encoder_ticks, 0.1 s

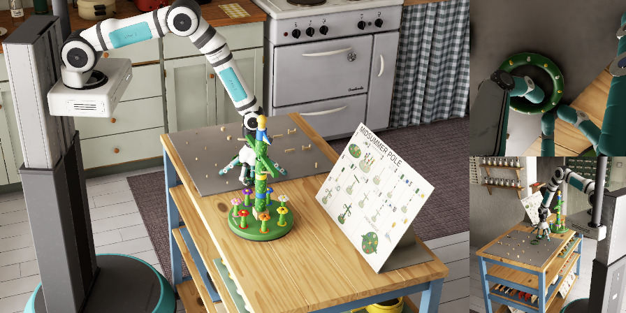R joints -2 65 88 1 27 87, 615 18 809, 0 1 -100, 7 -100 -1, 26, tips 0 -21 133, 113 -36 129, 12 17 132, -12 17 133, -112 -36 130. Torso joints 821. Base. Camera 740 -1981 2073, -8 86 -50, 100 9 -1
2029,2783,3055,2057,2356,3036,26,0,-21,133,113,-36,129,12,17,132,-12,17,133,-112,-36,130,821,0,0,2048

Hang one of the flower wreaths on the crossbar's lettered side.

2029,2783,3055,2056,2355,3035,24,0,-19,133,114,-37,129,12,16,133,-11,15,133,-113,-37,129,821,0,0,2048
